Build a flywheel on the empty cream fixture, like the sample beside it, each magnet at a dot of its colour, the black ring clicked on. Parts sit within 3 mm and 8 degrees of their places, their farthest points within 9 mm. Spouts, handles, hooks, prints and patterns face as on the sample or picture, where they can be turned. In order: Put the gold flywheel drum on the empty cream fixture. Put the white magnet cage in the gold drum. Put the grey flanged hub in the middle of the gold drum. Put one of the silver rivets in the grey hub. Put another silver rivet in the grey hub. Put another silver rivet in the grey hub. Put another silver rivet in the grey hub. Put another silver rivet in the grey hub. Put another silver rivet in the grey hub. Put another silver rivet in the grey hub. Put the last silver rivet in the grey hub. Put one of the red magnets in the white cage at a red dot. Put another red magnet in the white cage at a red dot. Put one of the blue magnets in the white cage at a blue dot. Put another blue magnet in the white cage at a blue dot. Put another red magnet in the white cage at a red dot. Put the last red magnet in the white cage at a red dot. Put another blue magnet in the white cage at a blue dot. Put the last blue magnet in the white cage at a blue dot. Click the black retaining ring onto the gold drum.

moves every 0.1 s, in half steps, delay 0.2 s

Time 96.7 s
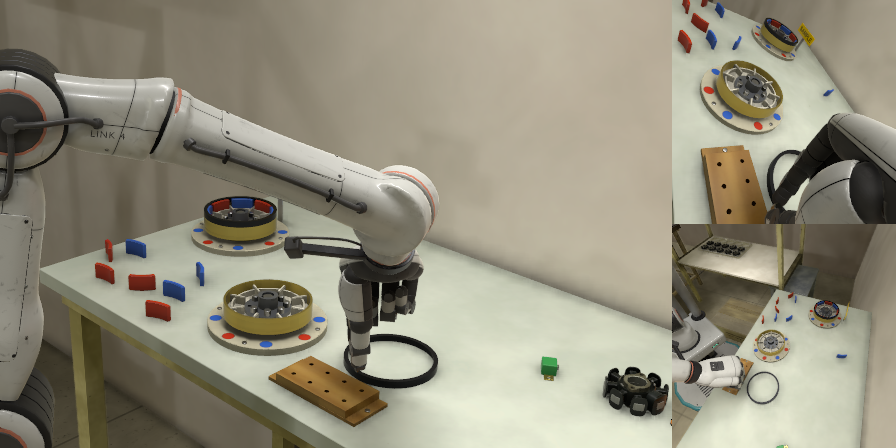C522 R512653522499600500497500600000t521554676i523580678m509562593r486558582l469558574e423559462

R440478571
R437488574m500501498r499502499l500501499
R439492573
R437496574
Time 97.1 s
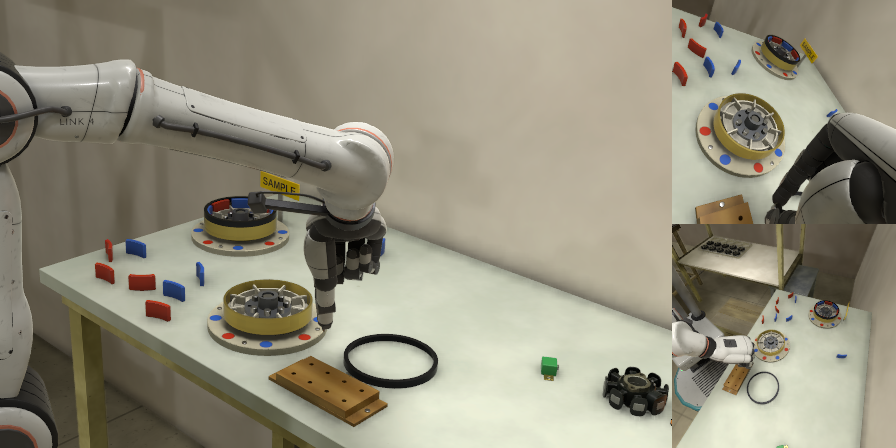C522 R501648536499600499497501600000t521554676i523580678m509563590r486559580l469559573e417559461

R436498575
R437500574
R440500571
R442506570
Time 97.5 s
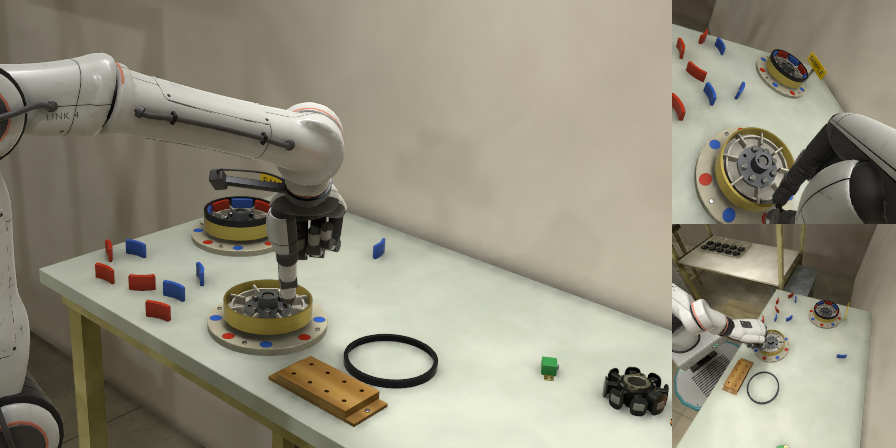C522 R487648553499600499497501600000t521554676i523580678m509564589r485561579l469560572e414559459

R445516567
R459532550
R477540528
R491532511
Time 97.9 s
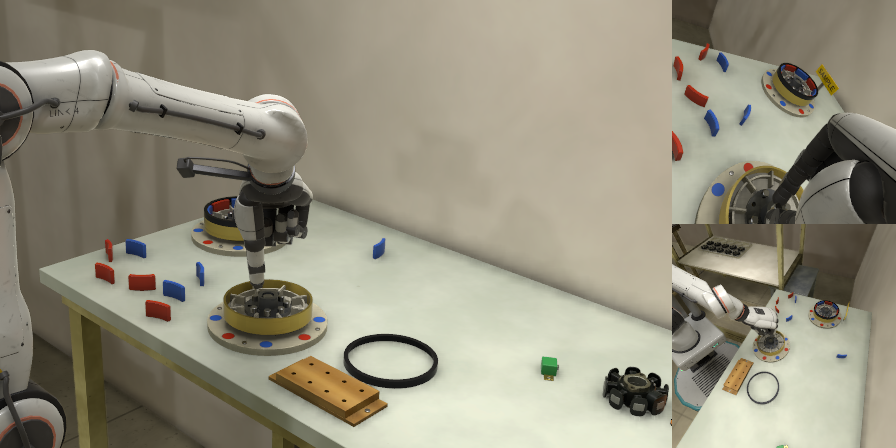C522 R475650568499600499497501600000t521554676i523580678m509564589r485561579l469560572e415559460

R499522501
hold
hold
hold
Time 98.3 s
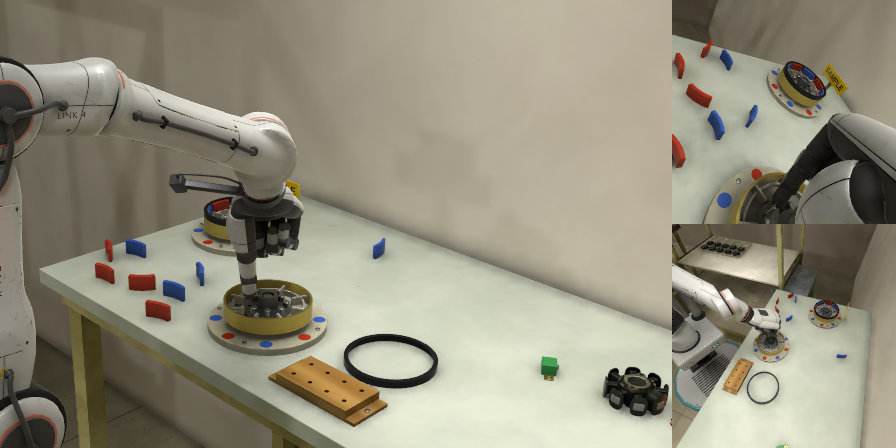C522 R473657570499600499497501600000t521554676i523580678m509564589r485561579l469560572e416559462

hold
hold
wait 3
R500502497503500500500
R500506494
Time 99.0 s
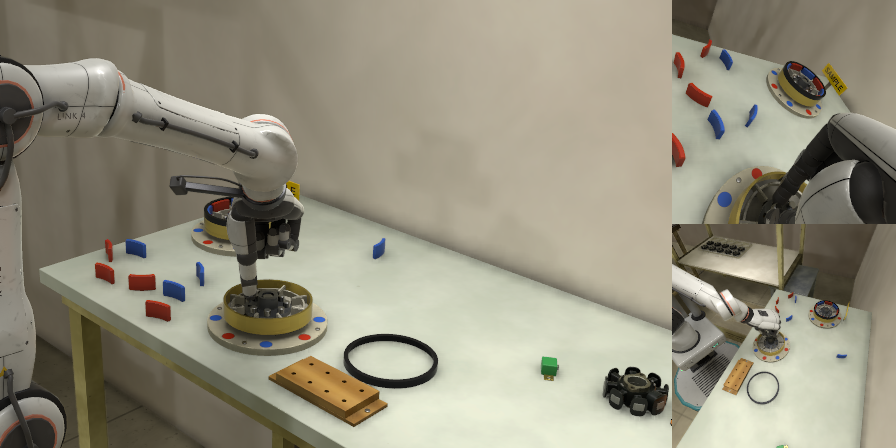C522 R473657570499600500497500600000t521554676i523580678m509564589r485561579l469560572e416559462

R500506494503500500500
R500504497503500500500
R500506497
R500506497
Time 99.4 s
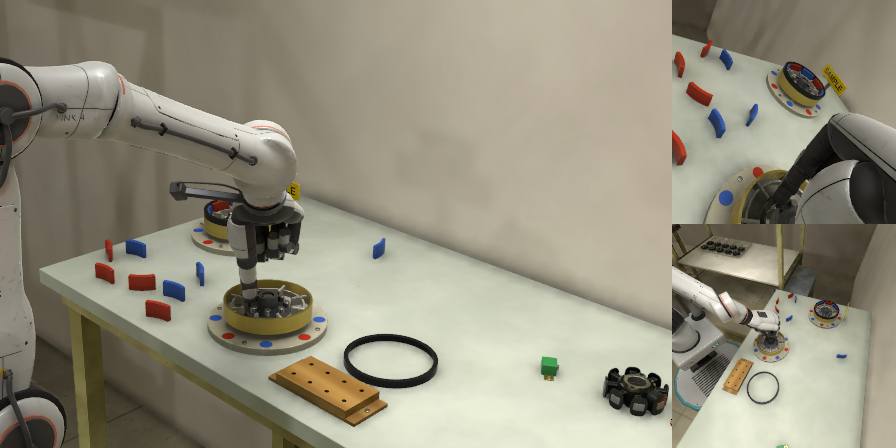C522 R473658570499600502497498600000t521554676i523580678m509564589r485561579l469560572e416559462

R499504499
hold
hold
hold
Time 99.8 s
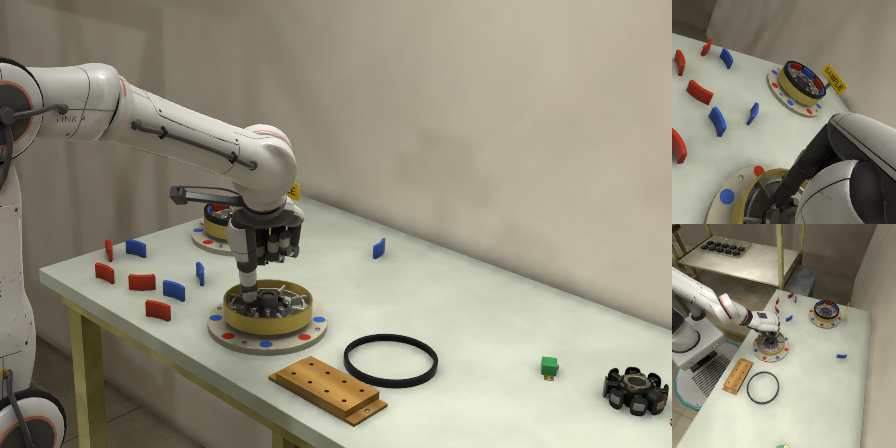C522 R473659570499600502497498600000t521554676i523580678m509564589r485561579l469560572e416559462

hold
Rt501506498i501494498
R500500497500498500500t501500500i500499500
Rt500499500i500501500
Rt500498500i500501500
Rt500497500i500502499
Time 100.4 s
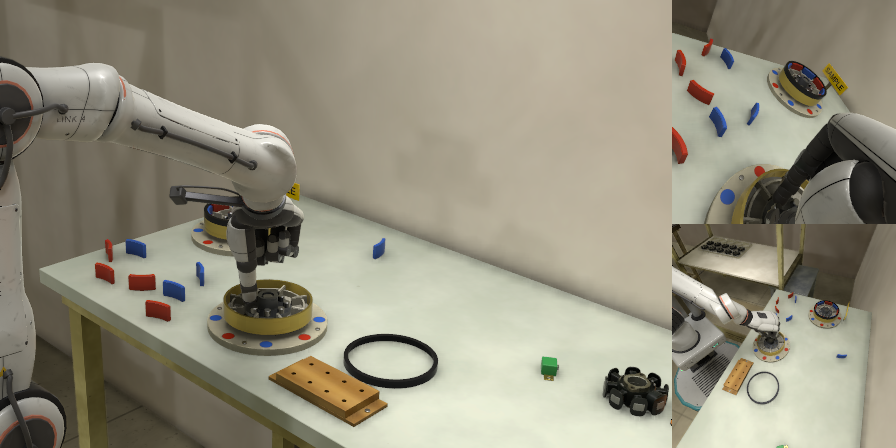C522 R473659570499600502496498600000t521553676i523581678m509564589r485561579l469560572e417559462

R501498499t500497500i500502499
R501486499t499496500i499503499
R497474500t499496500i499502500
R477466510503508500500t500498500m500498506r500498505l501498504
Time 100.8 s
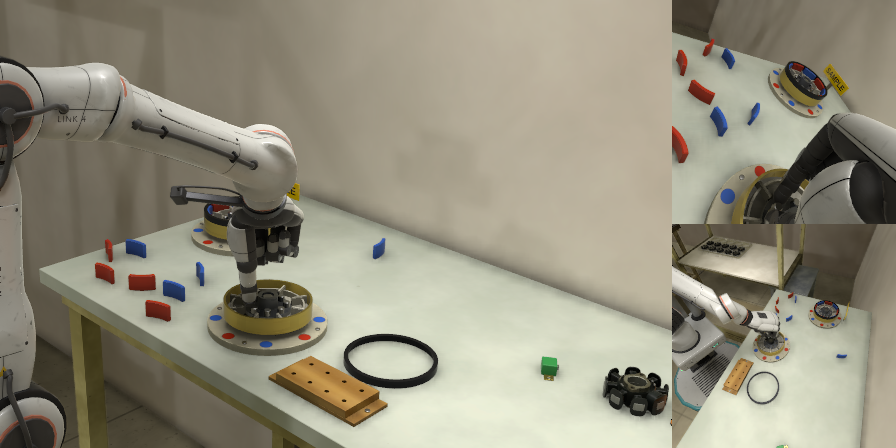C522 R473659570499600502496498600001t522551676i523583678m509564589r485561579l469560572e417559463

R455470521503516500500i500500501m500498517r500496514l501496513
R437480532501522499500t501503500i500499500m500498515r501497513l501497511
R428490537501524499500t500500501i500499500m499500510r500499508l501499507
R427494538503524500500
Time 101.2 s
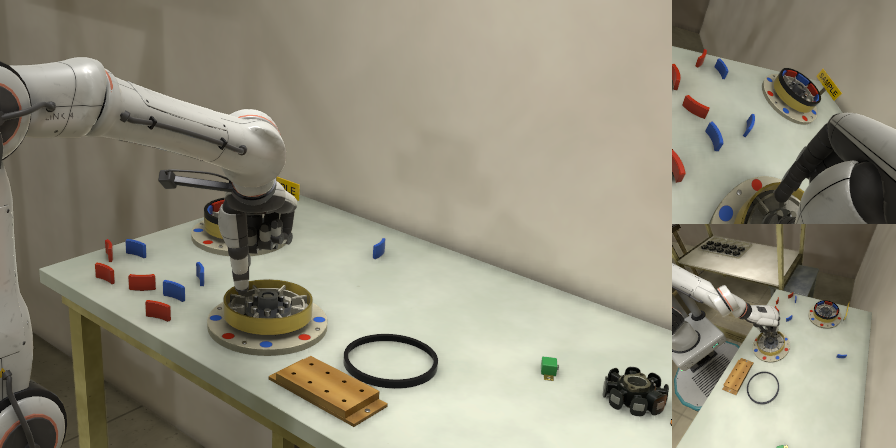C522 R469653572499600503502497600005t521548676i522586678m509562596r486558586l469557578e414559459

R431496534503524500500
R437498532503522500500
R437498532503522500500
R438498533503522500500
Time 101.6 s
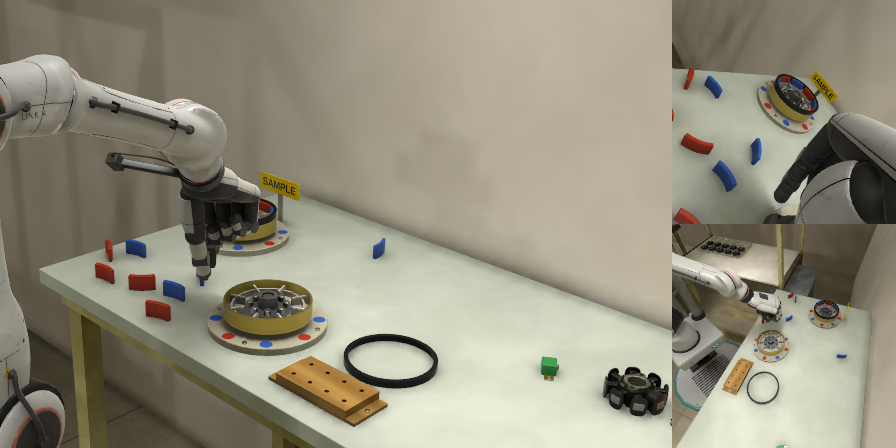C522 R452652581501600503522497598004t521548677i522585678m508562606r486557594l470556584e412559454

R440498532503520500500
R437498532501522501500
R433498535501524501500
R427500538503526500500
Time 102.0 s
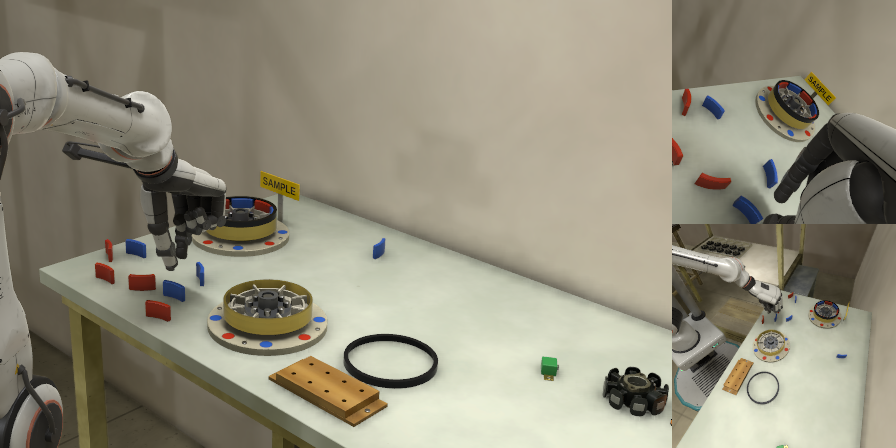C522 R441653588502600504535496594004t521548677i522585678m508562606r486557594l470556584e413559455

R421504543504528499500
R413514547501530499500
R421524543500528500500
R440532532503522500500
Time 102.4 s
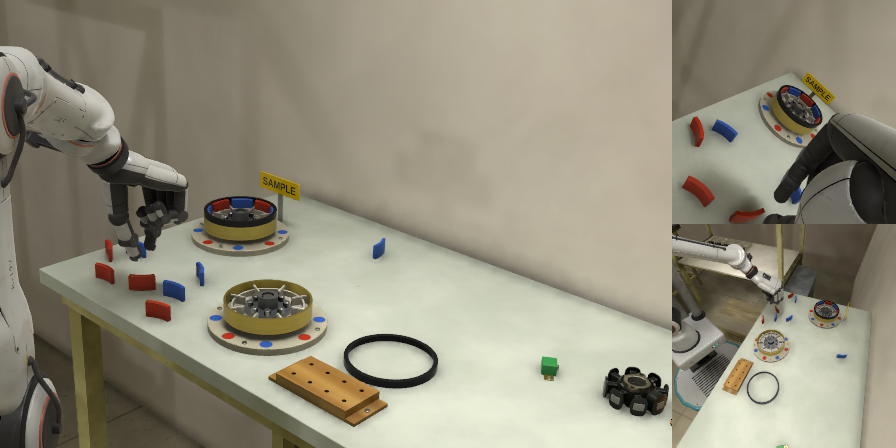C522 R425653596503600505552494585004t521548677i522585678m508562606r486557594l470556584e413559463

R463530519503512500500
R483524507501506501500
R496514501
hold
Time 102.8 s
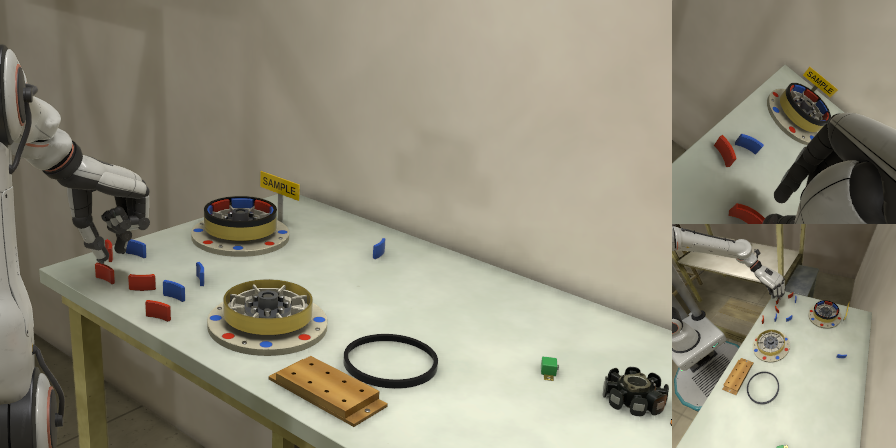C522 R411659604505600505566493575004t521548677i522585678m508562606r486557594l470556584e410561477

hold
hold
R499504501
R494512505
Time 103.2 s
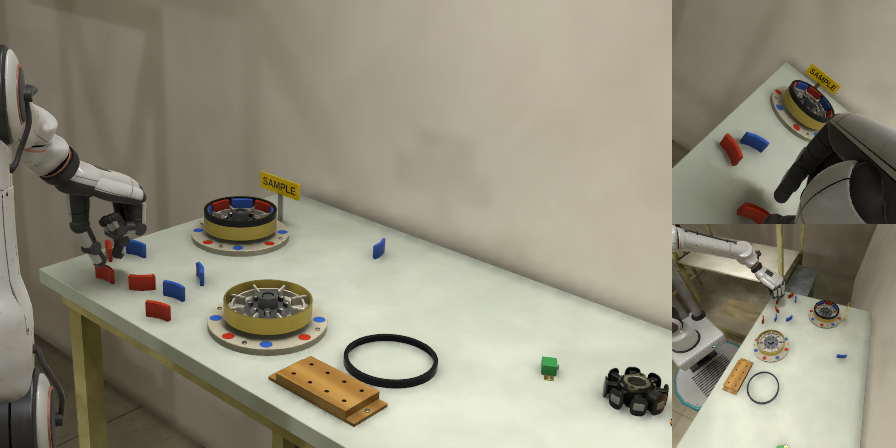C522 R411661604504600505566493574004t521548677i522585678m508562606r486557594l470556584e410561478

R491520505
R491522505t500504499i500498500
R496520504t500506499i501496500
R499516501i501496500
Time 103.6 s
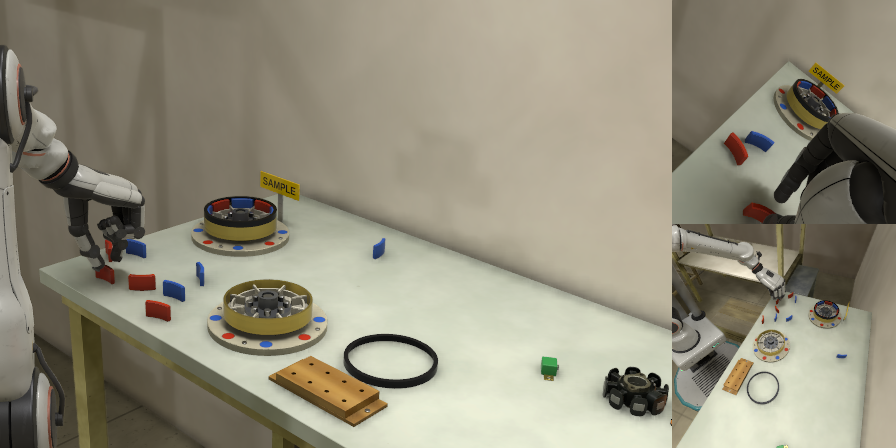C522 R409664605504600505566494574004t521548677i522585678m508562606r486557594l470556584e409561480

Rt500503500i500496500
Ri500498499m500500499
Ri500499500
Rt500502499i500498499
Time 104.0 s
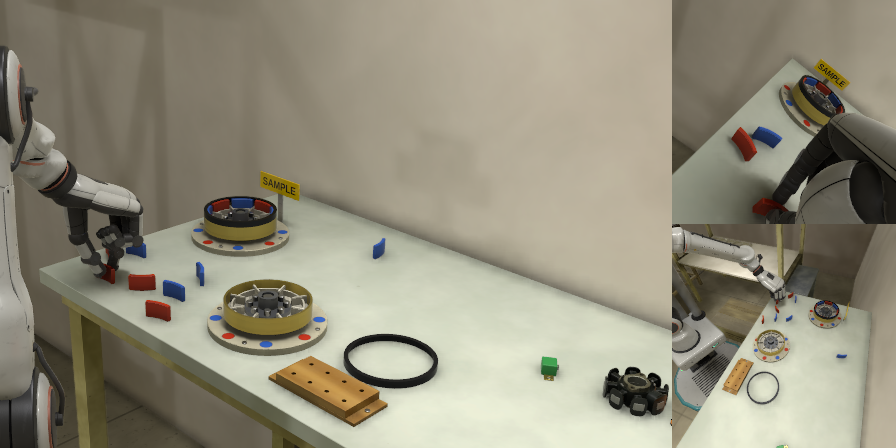C522 R409667606504600505566494575000t521554676i523581678m508562606r486557594l470556584e408562482

Rt501506498i501493498m501500497r500501497l500500497
Rt502511496i502489496m501500495r500500496l501500496
Rr500500496l501501496
Rt501510497m500500495r500500496l501501496
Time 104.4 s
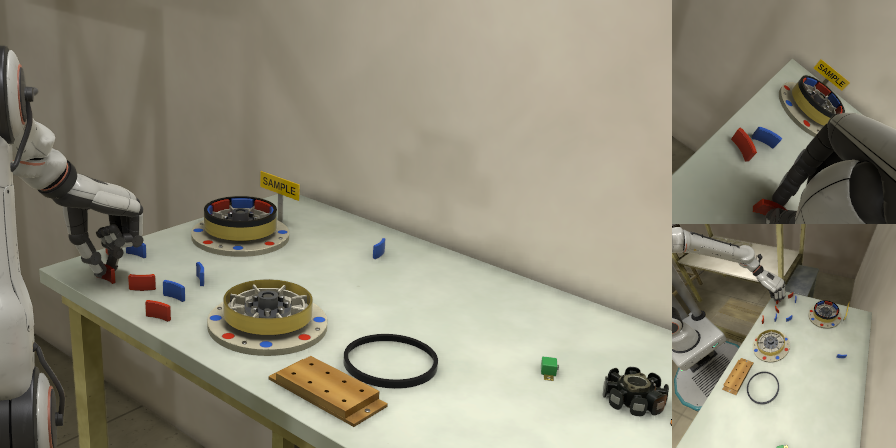C522 R409667606504600505566494575000t521554676i523578677m509562603r486557592l470556583e408562482

R501490499m500500496r500501496
R503482497m500500496r500501496l500501497
R507466496500496500500m500500496r500501496l500501497
R515456492500490500500m500500496r500501496l500501497
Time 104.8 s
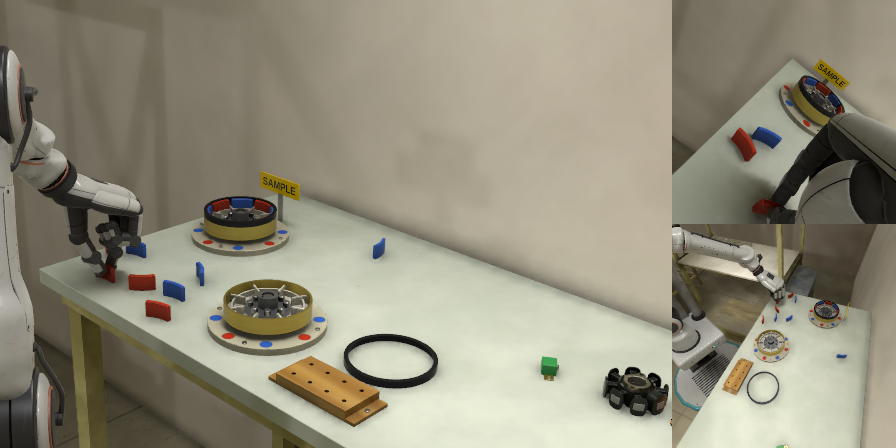C522 R409667606504600505566494575000t522555676i524578677m509562598r486557587l470557578e408562482

R529452485500480500500m500500496r500501496l500501497
R544456480500472500500m500500496r500501497l500501497
R552462478500466500500
R551472476500464500500m500501497r499502498
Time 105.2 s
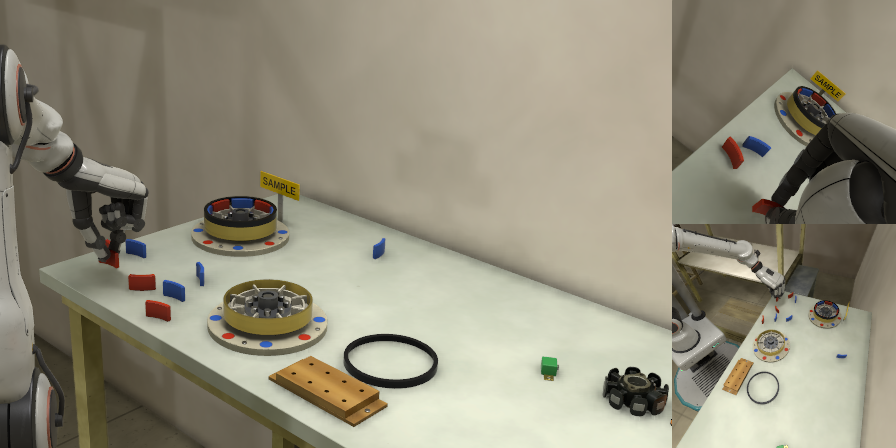C522 R412659604504600505560494580000t522555676i524578677m509562593r486559582l469558575e411560476

R551480476500466500500
R550484478500468500500
R547488480500470500500
R544492480500470500500
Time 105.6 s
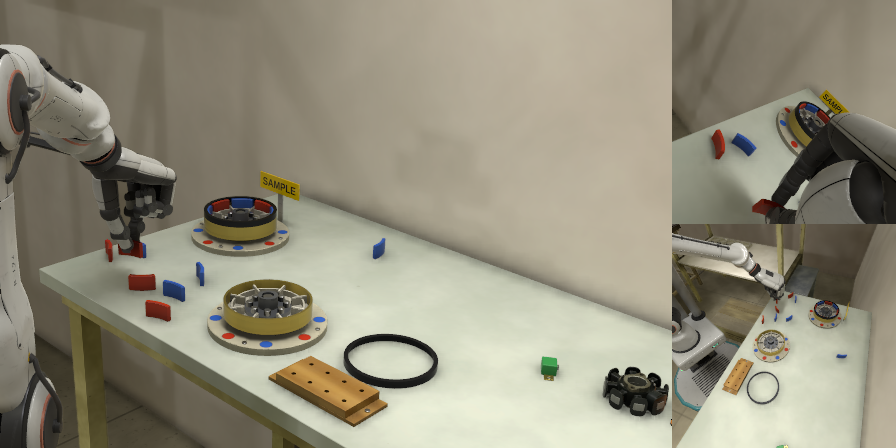C522 R424652599502600506535494593000t522555676i524578677m510563589r486560580l469559573e414559463

R542494481500472500500
R542496481500472500500
R539498481500472500500
R542498481500472500500
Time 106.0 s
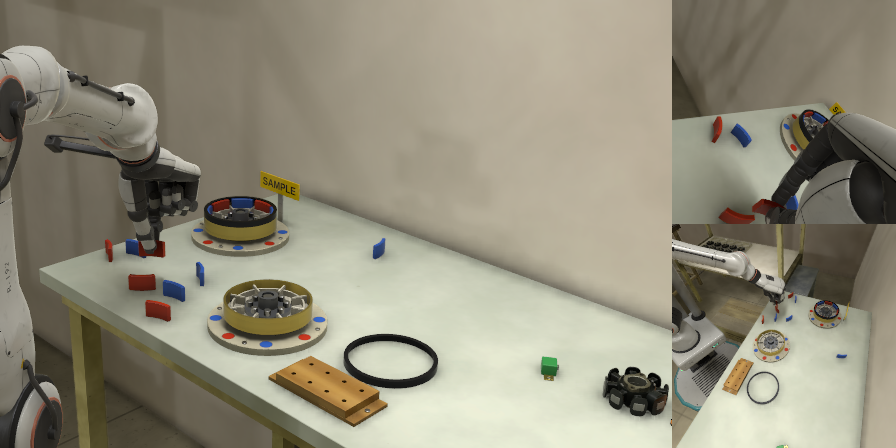C522 R432651596501600506516494598000t521555676i524578677m510563589r486560580l469559572e414559461

R547498480500470500500
R548498479500466500500
R551500476500464500500
R552500478499464501500
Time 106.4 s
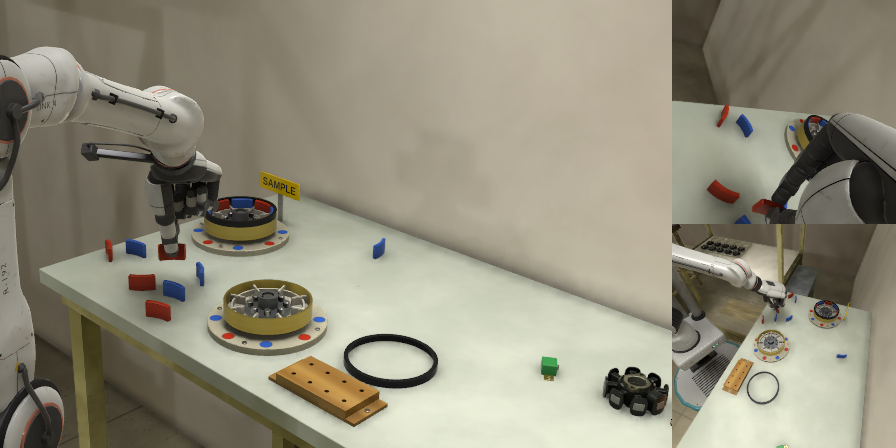C522 R441650592500600506495494600000t522555676i524578677m510563589r486560580l469559572e415559462

R552500478499464501500
R552500478499464501500
R553500475500464500500
R554502476500464500500
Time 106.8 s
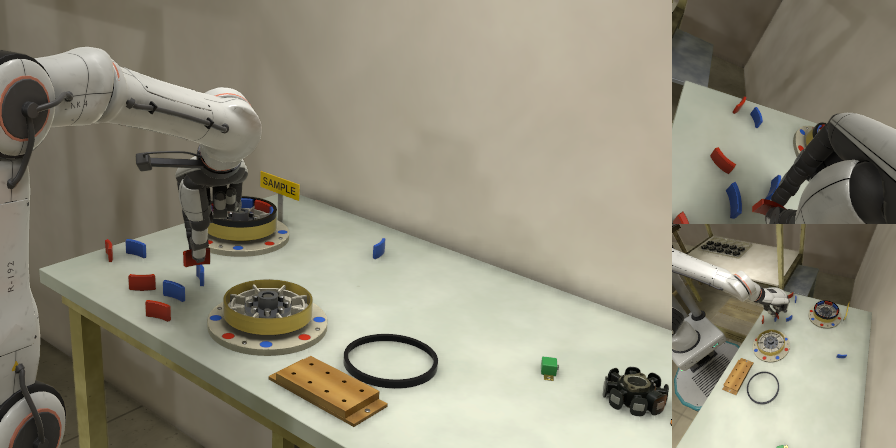C522 R452650588497600507469493595000t521555676i524578677m510563589r486560580l469559572e419559468

R551504476497464500500
R547508480496466501500
R538512483497472500500
R528514486497480500500
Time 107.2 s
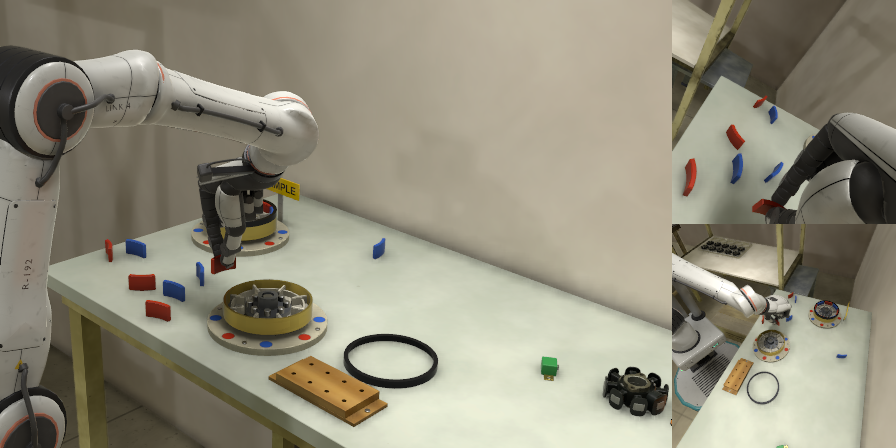C522 R463650583496600507445492583000t522555676i524578677m510563589r486560580l469559572e427561476

R515512490497490500500
R506508495497496500500
R502504496
hold
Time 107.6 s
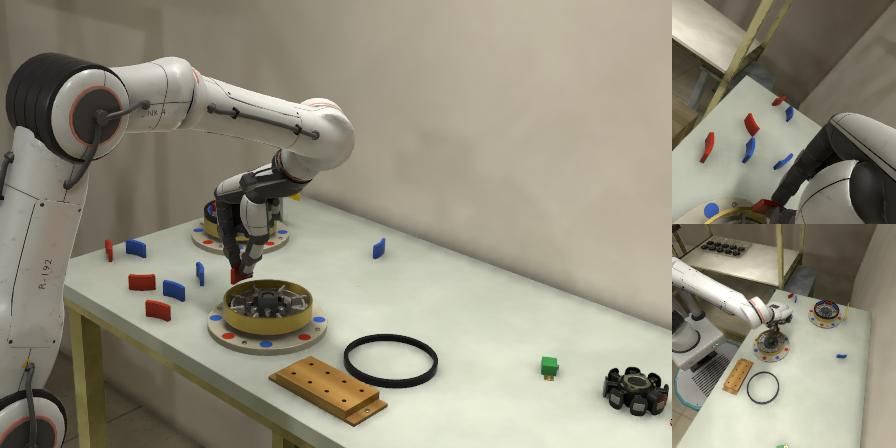C522 R469653581494600505433492574000t521555676i524578677m510563589r486560580l469559572e433564482

hold
hold
hold
R499502499500506497500
R499506499500508497500
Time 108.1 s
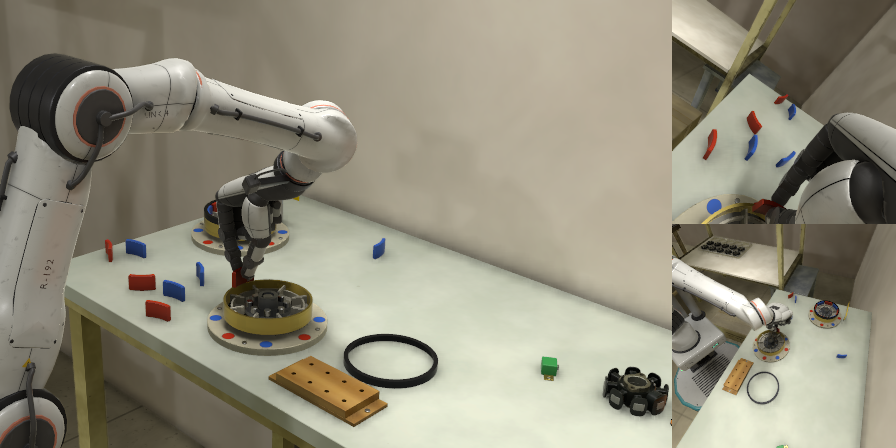C522 R470654581494600504432493573000t521555676i524578677m510563589r486560580l469559572e434564482

R497508497
R500508497
R499508499
R499506499
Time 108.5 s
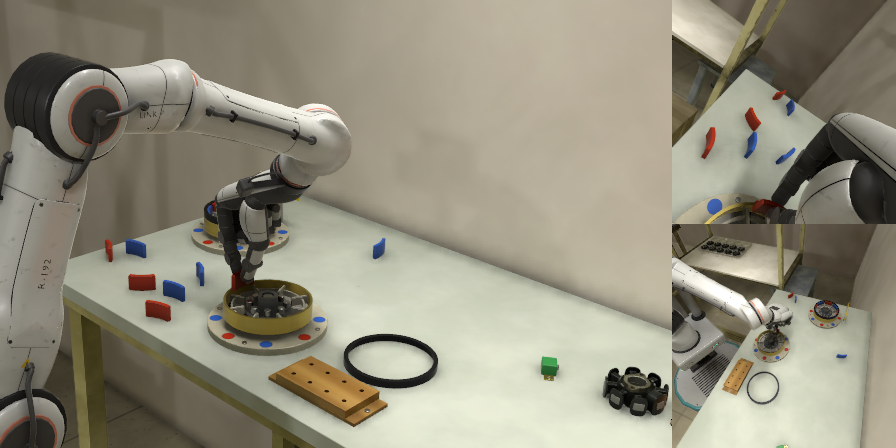C522 R470656581496600504435494576000t521555676i524578677m510563589r486560580l469559572e433564481

R499506499
R500506497
R499506496
R499504496
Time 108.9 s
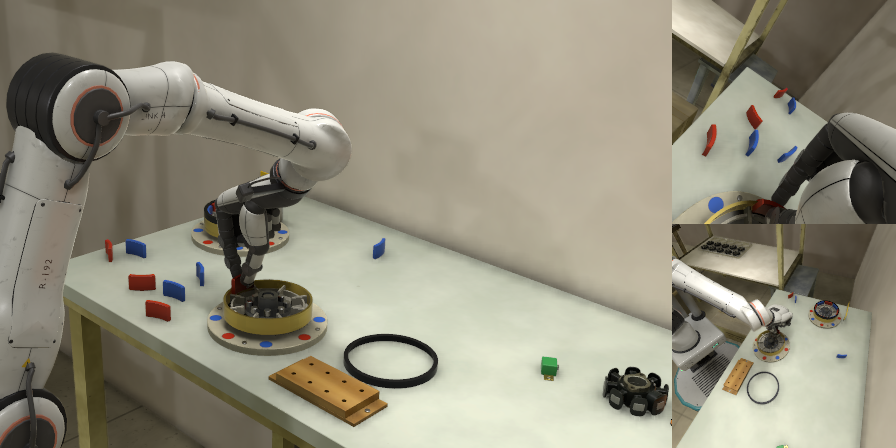C522 R470658581496600504435494576000t521555676i524578677m510563589r486560580l469559572e433564482

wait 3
Rt501505498i501495498
Rt500501500i500499500
R500498497500498500500t500499500i500501500
Rt500499500i500501500
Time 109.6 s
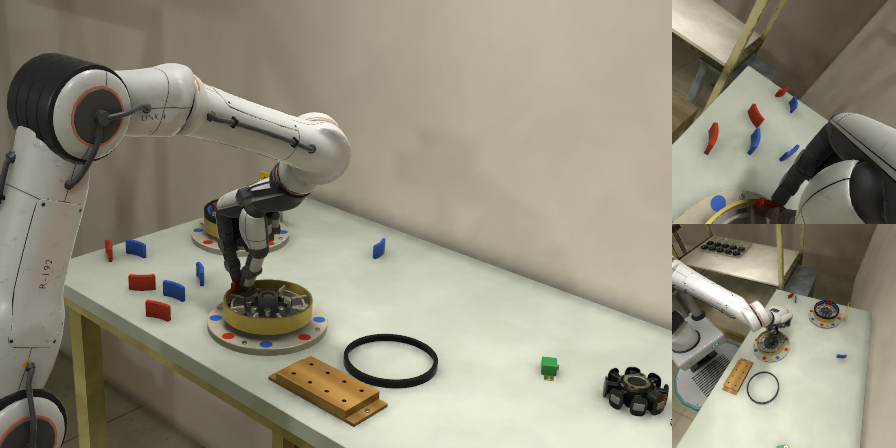C522 R469659581496600504435494576000t522555676i524578677m510563589r486560580l469559572e433564482

Rt500498500i500502500
R499496499t500498500i499502500
R499484499
R496470498500502500500t500497500i499502500m500499506r500500504l501498503
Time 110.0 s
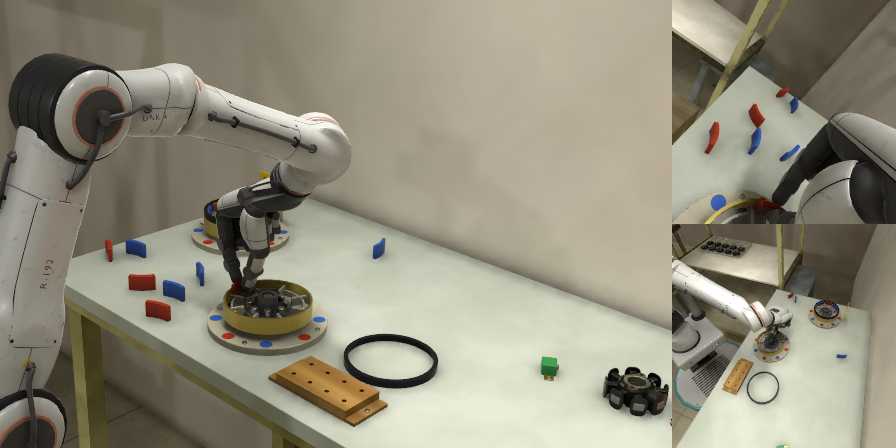C522 R470658581496600504434494575000t521552676i524581677m510563589r486560580l469559572e434564482

R481464503500510500500t500497500i499503500r500498505l501496505
R462468512500518500500m499499511r501496506l500499506
R445478519501526499500t500498501r500498507l500499504
R430490524503532500500i500501501m499501506r500499506
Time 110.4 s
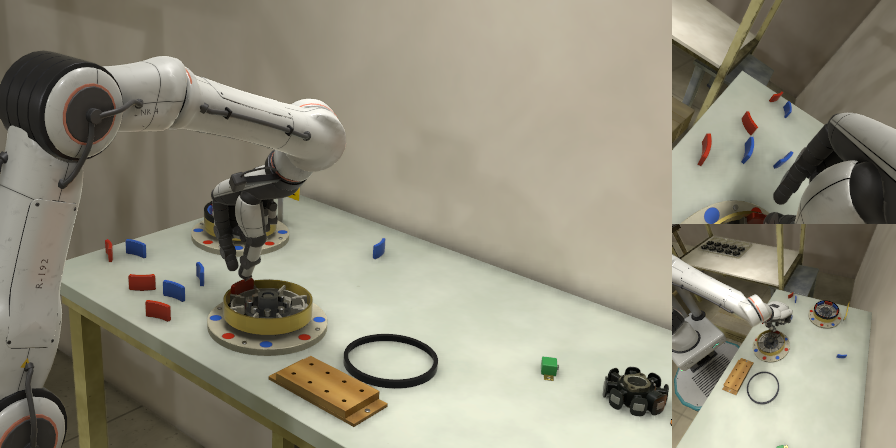C522 R467653582496600504438494578002t521549676i522584677m510562594r486559584l469556576e432563480

R425496526503536500500m500500503r500501505l501500502
R423498528503536500500m500500503r500500503l501500502
R423500528503538500500m500500503r500500503l501500502
R425506526501536499500l500500502
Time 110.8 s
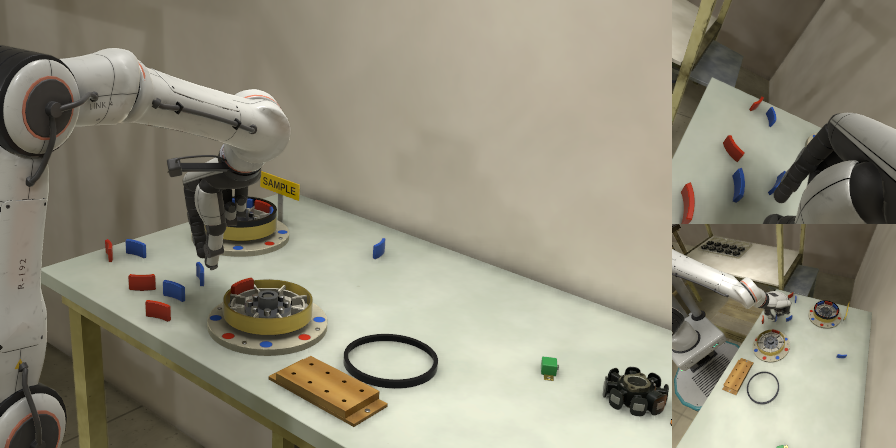C522 R452651588497600505459494591005t521548677i522585678m509562602r486557591l469556580e422560473

R425512526501536499500l500500503
R429520525503534500500m500500501
R441526520503528500500
R455530516503522500500
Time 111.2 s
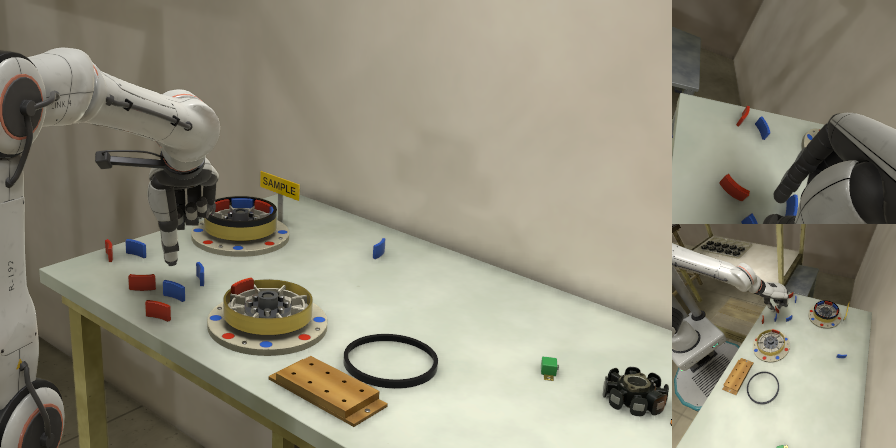C522 R437654594499600505485495599005t521548677i522585678m509562605r486557594l469556584e416559466

R472526511503512500500
R489520502503504500500
R497510500
hold
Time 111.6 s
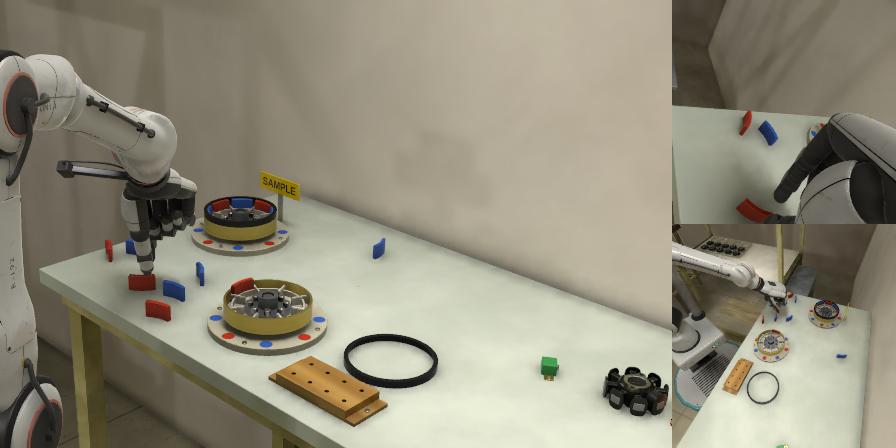C522 R428660598499600506498494600005t521548677i522585678m509562605r486557594l469556584e415559466

hold
hold
R496504498
R492512497
R490520498
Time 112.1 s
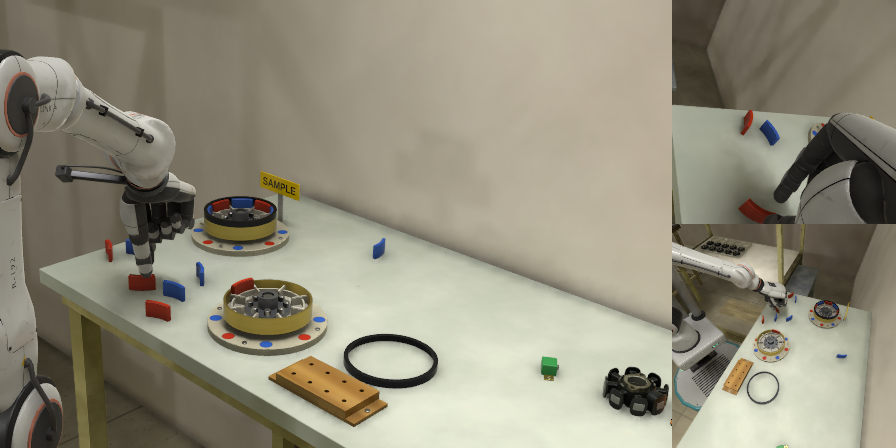C522 R428661598499600506498494600005t521548677i522585678m509562605r486557594l469556584e415559467

R490522498t500504500i500496500
R493520498t500506500i500494500
R496516498t500503499i500497499
Rt501507498i501493498m500500498r500500498l501500499
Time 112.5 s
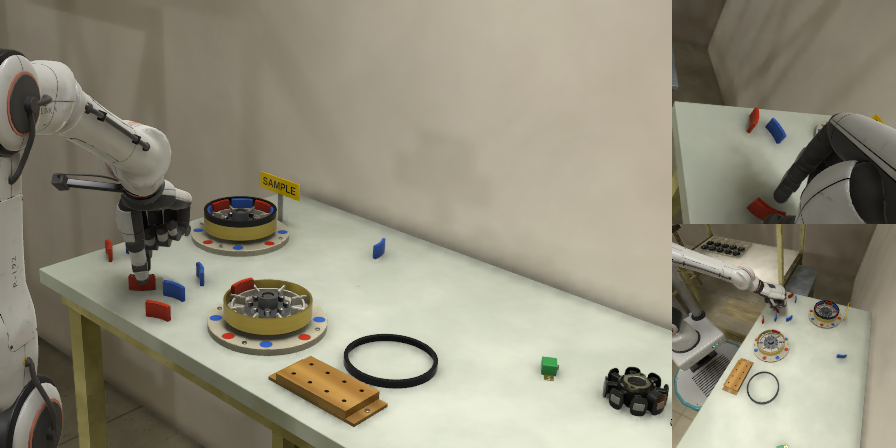C522 R426665598499600506498494600001t521550677i522583679m509562605r486557594l469556584e415559468

Rt500502499i500497499m500499500r499500500l501500500
Rt501506499i501494499m500500498r500500498l501500499
R501498499t501510497i502490497m500500495r500500496l500500496
Rt501512496i502488496m500500495l501500496
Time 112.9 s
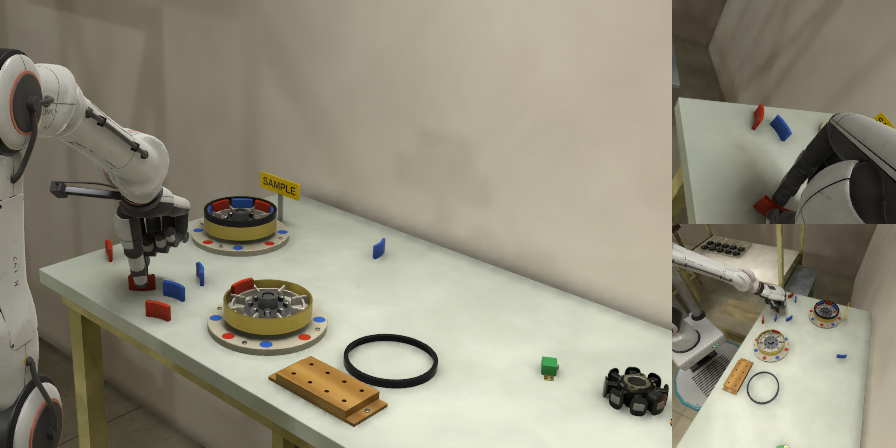C522 R426667598499600506498494600000t521553676i523579678m509561605r486557593l470556584e415559469

R501494499m500500495r500500496l501501496
R500486497m500500496r500500496l501501497
R502474496500502500500t501511497m500500496r500501496l501501497
R503460495m500500496r500501496l500501497
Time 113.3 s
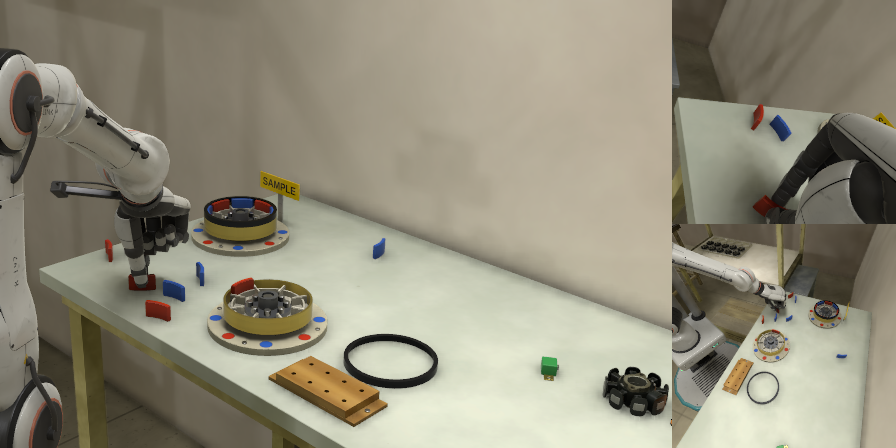C522 R426667598499600506498494600000t521555676i523578678m509562599r486557589l470556580e415559469

R514446485500508500500m500500496r500501496l500501497
R530432474500516500500m500500496r500501496l500501497
R545438460500524500500m500500496l500501497
R557464450500530500500m500501497r499502498
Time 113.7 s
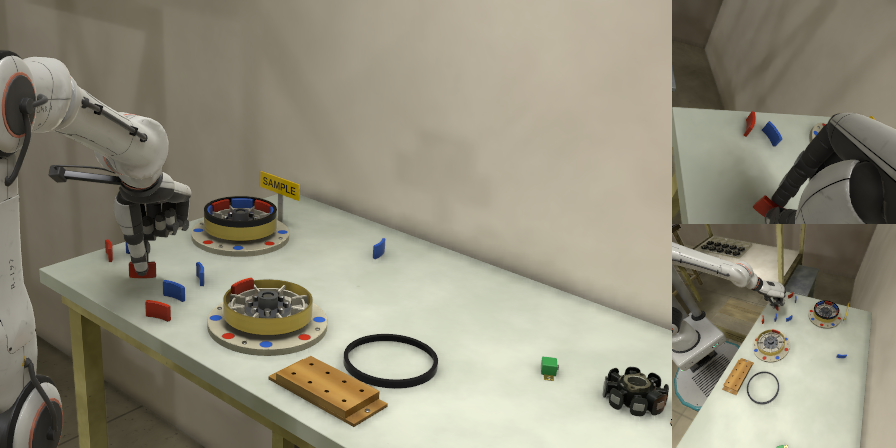C522 R427659596499600506501494600000t521555676i523577678m509562594r486558584l470558575e415559464

R564486443499536499500
R564496443499536499500m500501498r499502499
R566500442499536499500
R566500442499536499500
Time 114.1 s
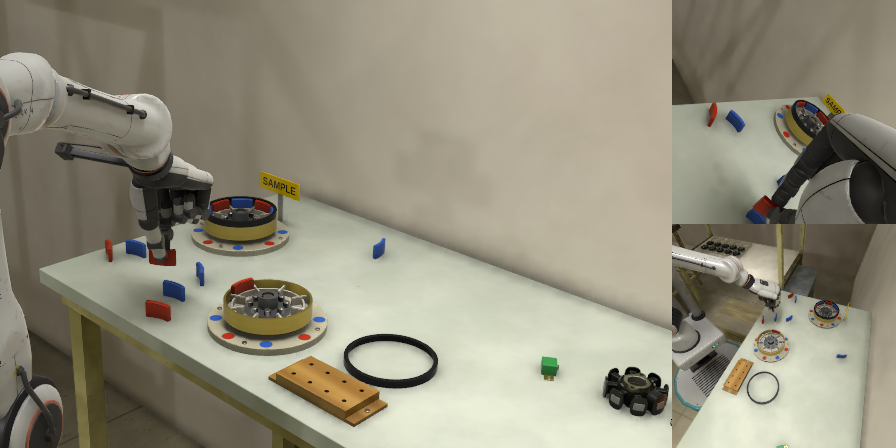C522 R438650587500600507523493597000t521555676i523577678m509563590r486559581l469559573e412559452

R566500442497536497500
R566500442496536498500
R564502443496536498500
R564504443499536499500
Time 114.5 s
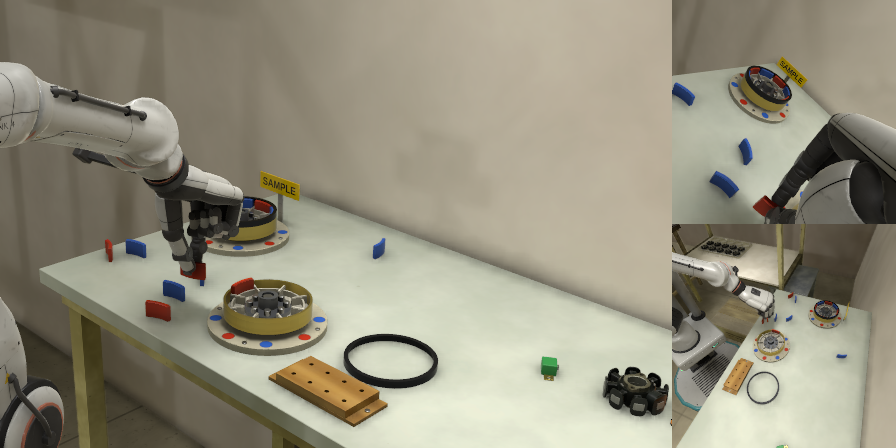C522 R452650575502600507548493588000t521555676i523577678m509564589r486560580l469559573e409560444

R558506448499532499500
R547512456497526497500
R534514470497518497500
R519514483497510497500
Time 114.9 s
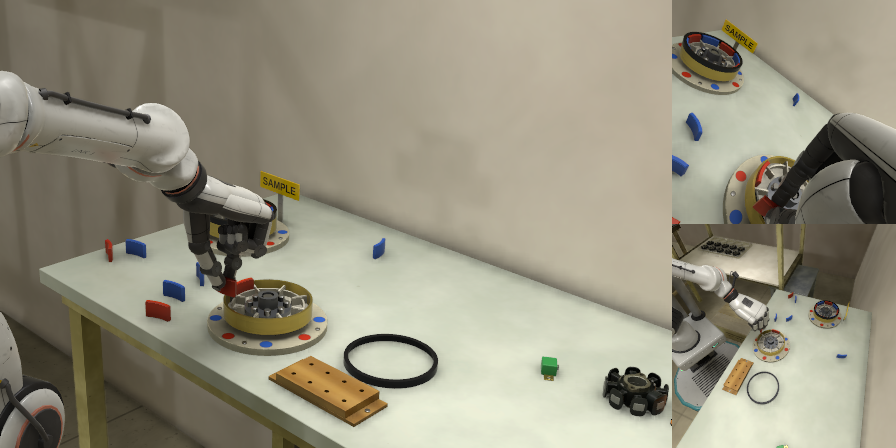C522 R465651563503600506568494573000t521555676i523577678m509564589r486560580l469559573e405561440

R509510492
R502504496499502499500
hold
hold
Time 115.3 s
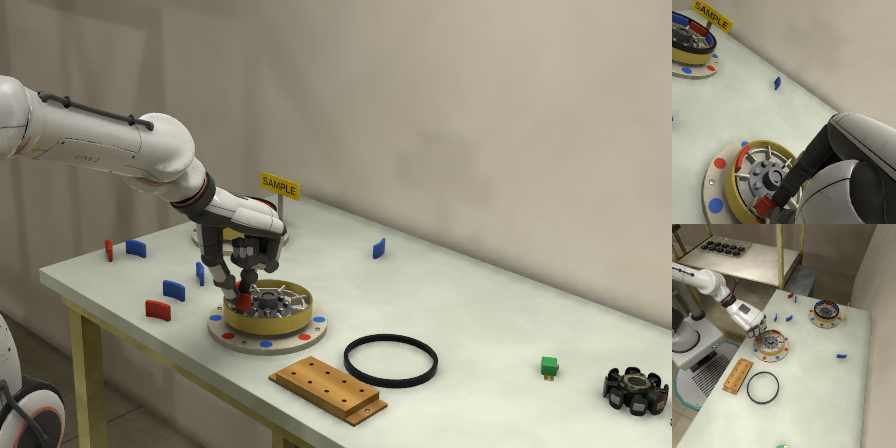C522 R470654559504600505574493567000t521555676i523577678m509564589r486560580l469559573e405561440

hold
hold
R499500499503498497500
R497502497
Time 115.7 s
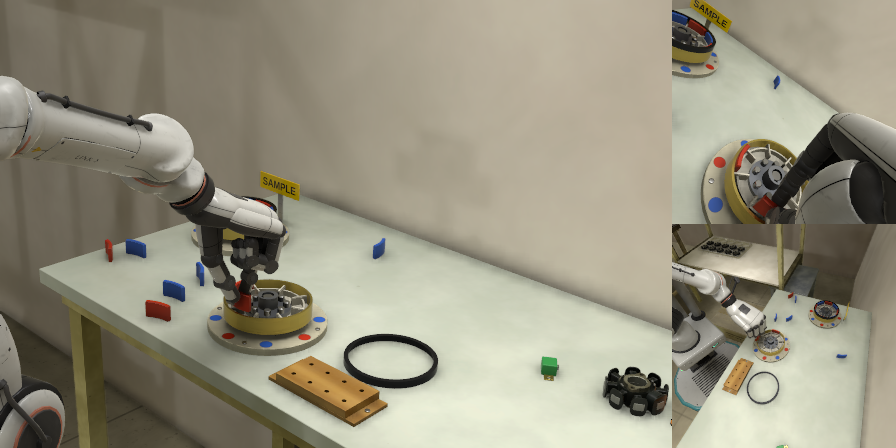C522 R470654559505600505575493566000t521555676i523577678m509564589r486560580l469559573e405561440

R497506497
R499510496
R500510497
R500508497501500499500
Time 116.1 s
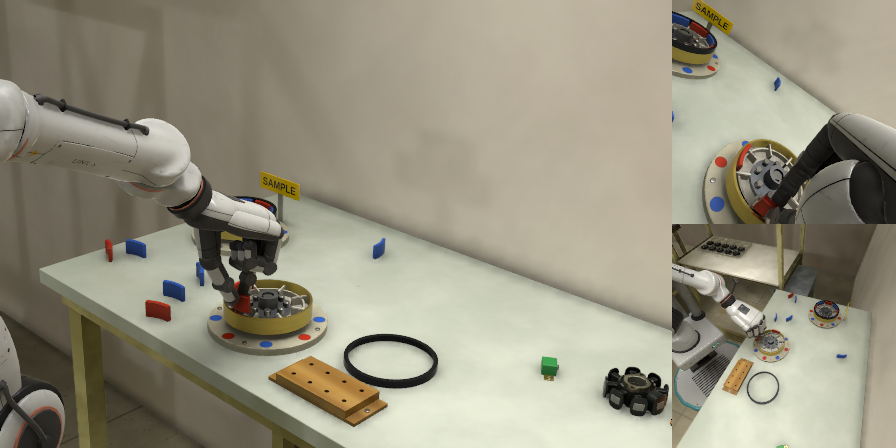C522 R470655559506600506574492567000t521555676i523577678m509564589r486560580l469559573e404562439

R500508497
R500506497
R501506499
R500506500
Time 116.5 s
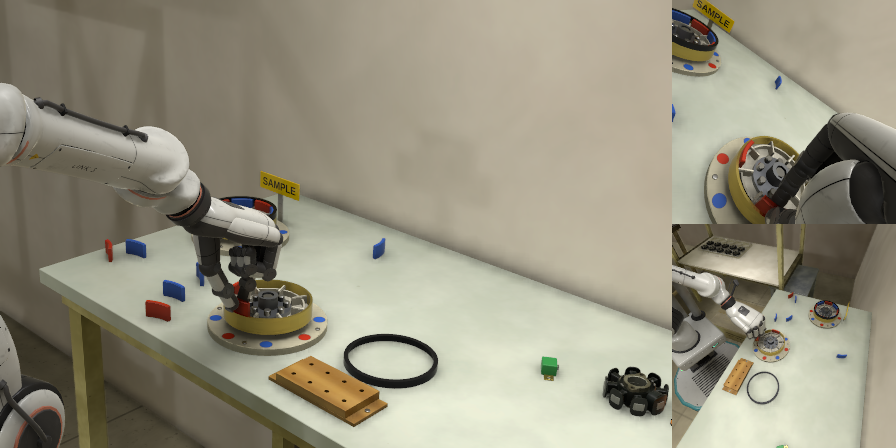C522 R470657558506600506574491567000t521555676i523577678m509564589r486560580l469559573e404562439

hold
hold
hold
R500498497500498500500t501506498i501495498
